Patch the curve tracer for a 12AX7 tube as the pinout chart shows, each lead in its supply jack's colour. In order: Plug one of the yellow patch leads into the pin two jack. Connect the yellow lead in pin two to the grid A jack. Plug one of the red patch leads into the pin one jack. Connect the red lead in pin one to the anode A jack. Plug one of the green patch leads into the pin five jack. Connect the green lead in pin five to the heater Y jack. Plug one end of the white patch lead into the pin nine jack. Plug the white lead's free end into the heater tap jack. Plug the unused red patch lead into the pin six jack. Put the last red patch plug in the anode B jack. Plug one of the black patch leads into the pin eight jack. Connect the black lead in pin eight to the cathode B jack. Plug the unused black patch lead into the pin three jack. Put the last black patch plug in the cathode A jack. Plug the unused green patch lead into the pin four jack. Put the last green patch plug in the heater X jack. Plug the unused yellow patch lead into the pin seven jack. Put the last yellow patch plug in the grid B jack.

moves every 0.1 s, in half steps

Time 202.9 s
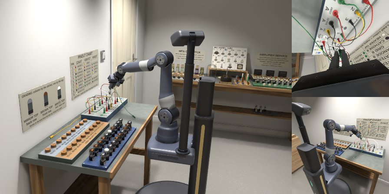C518 R436643753456575550416485448010e531571681

R417574505522492496500
R418574506522492496500
R420576506522492496500
R426576508520494496500
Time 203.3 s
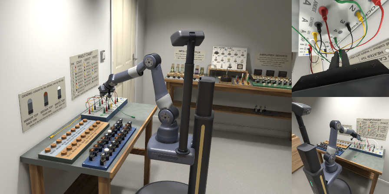C518 R419659755456568559419498442010e513576688

R445572510513496498500
R466568514506498500500
R481554513
R491540510
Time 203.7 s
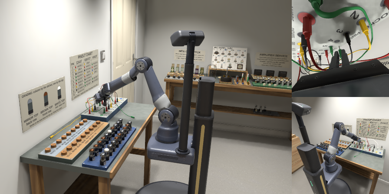C518 R412672758456565562419501441010e500583693

R498520506
hold
hold
hold
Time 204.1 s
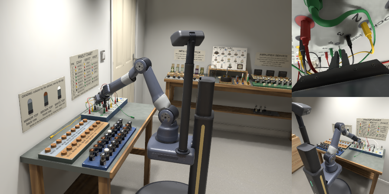C518 R412674758456565562419501441010e498584694

hold
hold
hold
hold
R502502501
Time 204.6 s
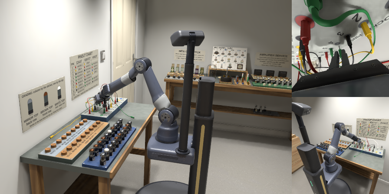C518 R412674758456565562419501441010e498584694

R504506501502500501500
R506510502
R504510501
R502510501
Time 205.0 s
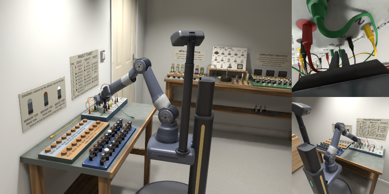C518 R412676759456564562419501441010e497585695

R503510499
R503516499
R503520499
R503524499
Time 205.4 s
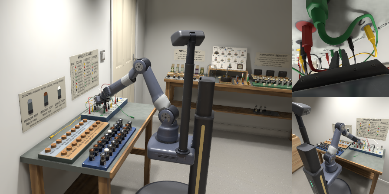C518 R412676759455563563419501441010e497585695

R503530499
R503534499495500494500
R504540499
R500500500498500499500
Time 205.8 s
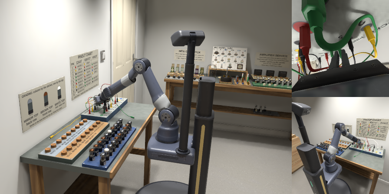C518 R411676759454561564419501441011e496585695

R502498501
hold
hold
hold
hold
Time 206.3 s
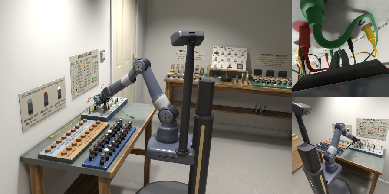C518 R411676759454562564419501441010e497585695

hold
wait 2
R502492501
R502486501
R502486501
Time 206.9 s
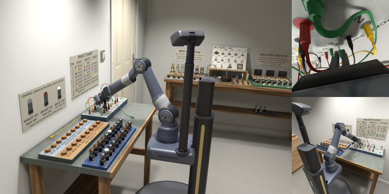C518 R412675759454562564419501441010e497585694

R502490501
hold
hold
R501498498
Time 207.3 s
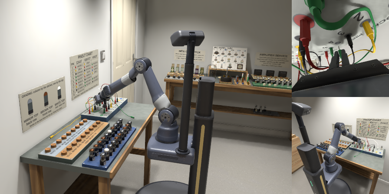C518 R412674759454562564419501441010e498584694

hold
R502500501501500503500
R502502501501500504500
R504506499501500509500
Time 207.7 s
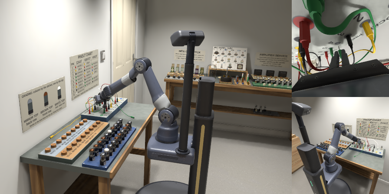C518 R412674759453561564419499441010e498584694

R505508497501500511500
R503510497
R503510499499500502500
R501510498
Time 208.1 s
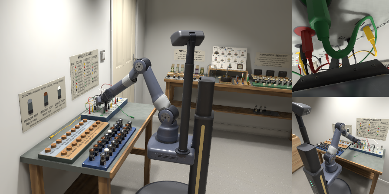C518 R412677758450559564419496441010e497585695

R502510501
R502512501
R503514499
R503516499
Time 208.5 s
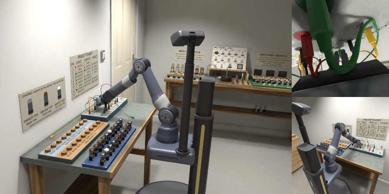C518 R412678758450557565419496441010e496585695

R503520499
R502522501
R502526501
R502530501
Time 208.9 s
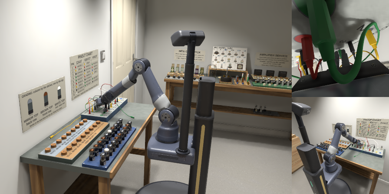C518 R412678758449556565419496441010e496586695

R502536501
R499502502497500497500
hold
R499500502
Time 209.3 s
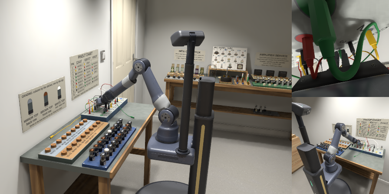C518 R412678758450558565419496441010e496586695

hold
hold
hold
R499500502498500499500
hold
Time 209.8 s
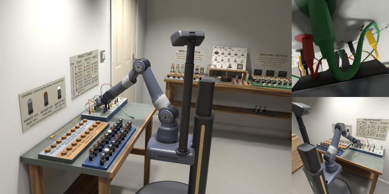C518 R412678758450558564419496441010e496586695

hold
hold
hold
R500500500
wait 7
R502498501500500500510
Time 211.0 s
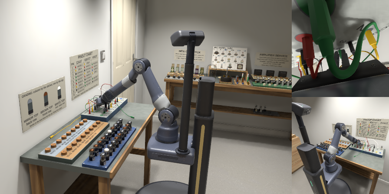C518 R412678758450558564419496441010e496586695

R502498501500500500506
hold
R500500500
R499494502
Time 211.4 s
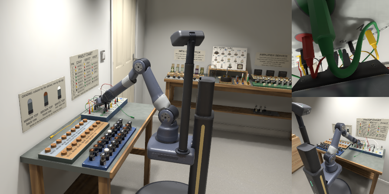C518 R412678758450558564419496441016e496586695

R494472511
R490454520
R493464515
hold
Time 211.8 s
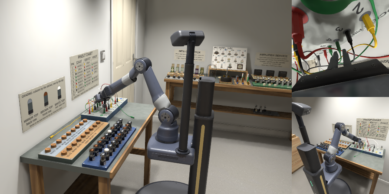C518 R410672761450559564419496441016e498584695

hold
R502498501500500500484
hold
hold
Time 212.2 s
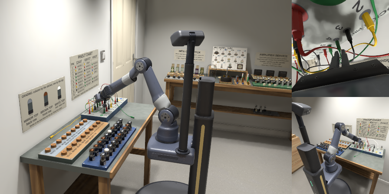C518 R410672761450559564419496441006e499584695

hold
hold
hold
hold
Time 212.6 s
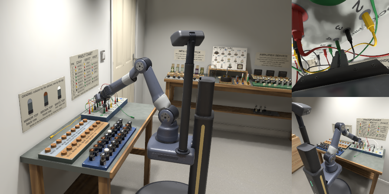C518 R410672761450559564419496441005e499584695

R503498497
R504498495
R504502495
R503508497
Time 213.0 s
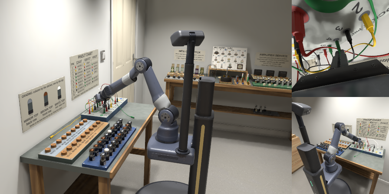C518 R411672760450558565419496441005e499584695

R503512499
R503518499
R503522499498500499500
R503526499
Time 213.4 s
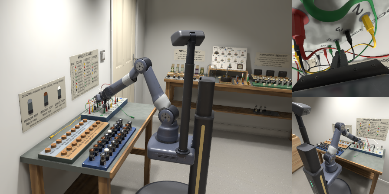C518 R411672760449556565419496441005e498584695

R503530499
R503534499
R503534499
R503536499
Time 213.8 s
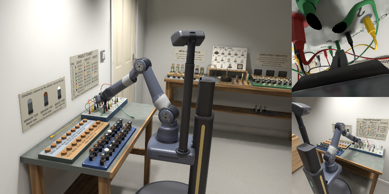C518 R411673761449555566419496441004e497585695

R503540499
R499502502498500499500
hold
hold
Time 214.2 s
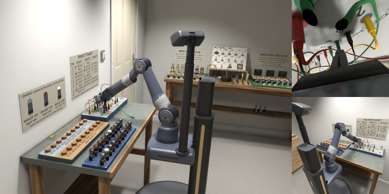C518 R411673761449556566419496441004e498585695

R500500500500500500500
hold
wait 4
R500500500500500500515
hold
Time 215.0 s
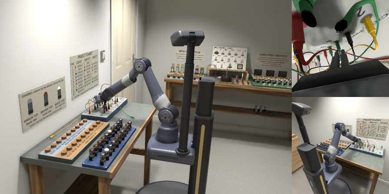C518 R410673761450556566419496441012e497585695

R500500500
hold
R507492492
R517480480
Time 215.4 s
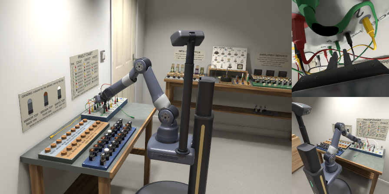C518 R411672759450556566419496441019e498584695

R526464470
R532446464498500499500
R535430461496500499500
R540418460497500497500
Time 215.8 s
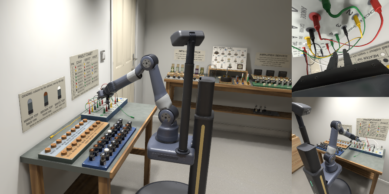C518 R418660751450557565419496441019e509578688

R542414459495498494500
R545412457494498494500
R549430463489500488500
R555460471481500481500
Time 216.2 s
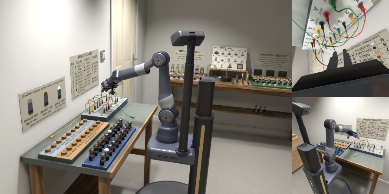C518 R429643742454565560420497441019e526571680

R556492482474498477500
R549518492472496475500
R542534499473496473503
R542538501471498472500
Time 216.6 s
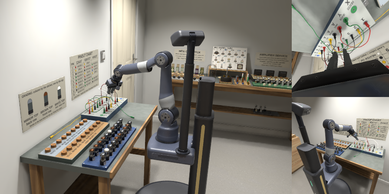C518 R439647740467584543421500439022e530571679

R542536501470498474504
R542536499472496475500
R540534498472496475500
R540534500472498475500
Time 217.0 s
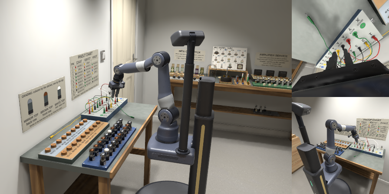C518 R448655740483596522423501436023e526572683

R540534500472498475500
R540534500472496475503
R540534500472496475500
R540534500472498475500
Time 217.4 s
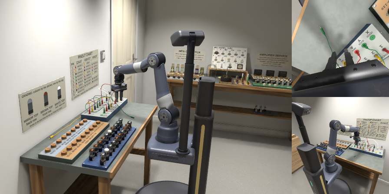C518 R456663740502600501425502434026e520574690

R540534498472498475500
R542534499473496473500
R542534499473496473500
R540534498472496475503
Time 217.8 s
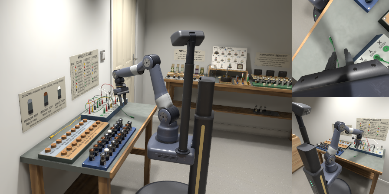C518 R465670739522596481427502431026e512579699

R542536499472496475500
R542536501474498475500
R540536500474498475500
R536536499472496475500
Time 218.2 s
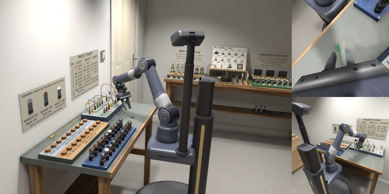C518 R474678739539584462429501429029e505586709

R530536499474496477500
R523532499479498481500
R519526500483498482500
R515520500486498485500
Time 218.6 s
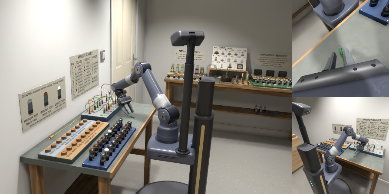C518 R478685739552570451431500428029e498595718

R509514499490498491500
hold
R503500499
hold
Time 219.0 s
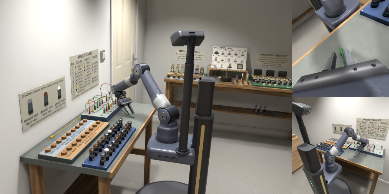C518 R479686739554567449431500427029e496598720

hold
R509506492501498503492
R516514484501496503489
R513518485502496501500
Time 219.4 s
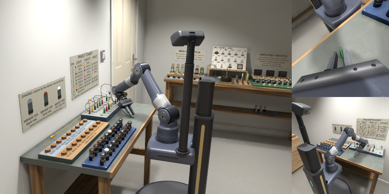C518 R481688737554568450433500426018e497597719

R509518492502498501500
R506518495
R503516499
R501508498
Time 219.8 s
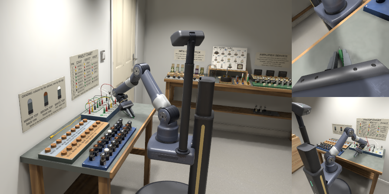C518 R482692736554568451433500426018e496598720

hold
R501502498500500500482
hold
hold
hold
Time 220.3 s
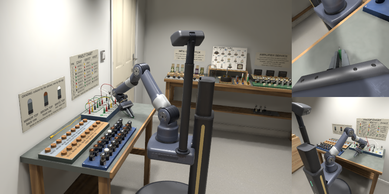C518 R482692736554568451433500426010e496598720

hold
hold
R504488501506500506500
R502472501511500512500
R497456497516500516500
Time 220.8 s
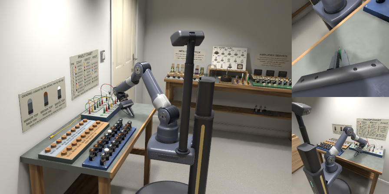C518 R482689736551572454433500426010e499594717

R492446493517500518500
R478430485520500523500
R465420477523500526500
R459414470525500527500
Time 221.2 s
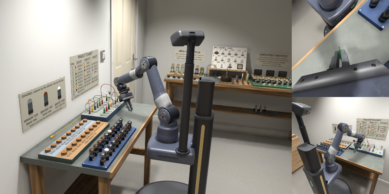C518 R477675733538586466433501426010e509582704

R457416470525502527500
R455416471525502529500
R455418471523500528500
R455428471525500529500
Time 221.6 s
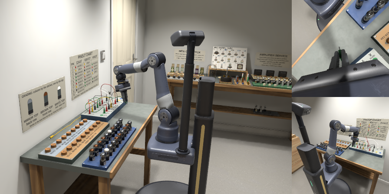C518 R467656727519597484433501426010e521574689

R453440470525502527500
R451456468523502526500
R448472467523500526500
R446488466525500529500
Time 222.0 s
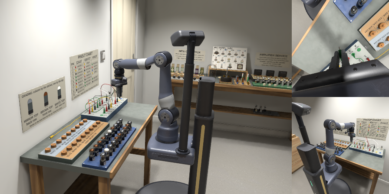C518 R456647720499600503432501427010e530571680

R444502466525500529500
R442514465525500529500
R441524467525500527500
R444536478525500527500
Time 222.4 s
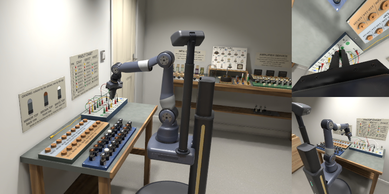C518 R443649712479595522431501427010e534570676

R446548491525500529500
R451562508523500528500
R456574520523500526500
R464572527520500523500
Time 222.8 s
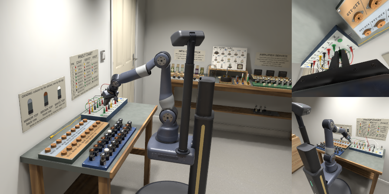C518 R432662713461583539431501428010e527571676

R473564527515500517500
R480548523512500514500
R486536517510500509500
R495518509505500506500
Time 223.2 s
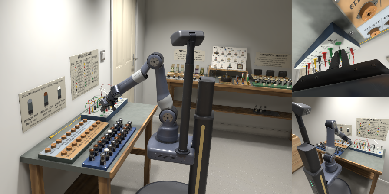C518 R427674718452574547431500428010e517574678

R499506504
hold
hold
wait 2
R501498503
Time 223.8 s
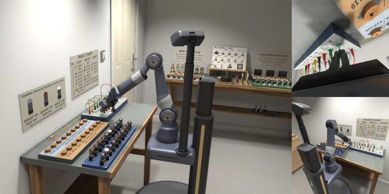C518 R427674718451573547431500428010e516574679

hold
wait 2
R501502503
R499506504
R499510504
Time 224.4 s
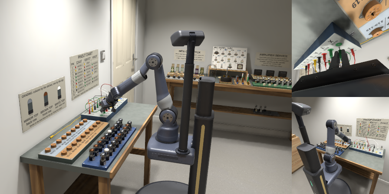C518 R427675719451573547431500428010e516574679

R499510502
R502510501
R502510501
R502512501
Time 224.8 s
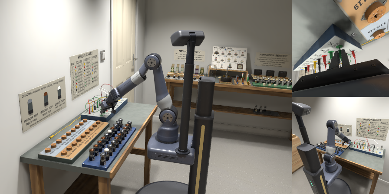C518 R427677719451573547431500428010e514575679

R503512499
R502512501
R502514501
R502514501
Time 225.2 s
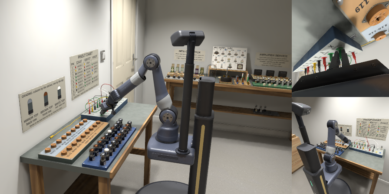C518 R426679719451573547431500428010e512575680

R502518501
R502520501
R502520501
R504520501
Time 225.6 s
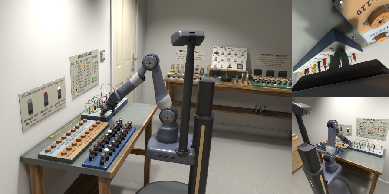C518 R426681719450572548431500428010e511576680

R504524501
R504530501
R499500502500500500500
R502500501497500497500
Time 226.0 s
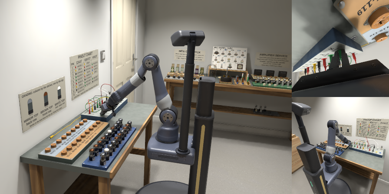C518 R426681719449571549431500428010e511576680

hold
hold
hold
hold
R504502501499500497500
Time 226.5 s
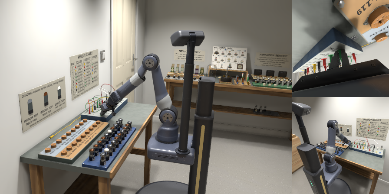C518 R426681719450572548431500428010e511576680

hold
R504502501499500497500
hold
hold
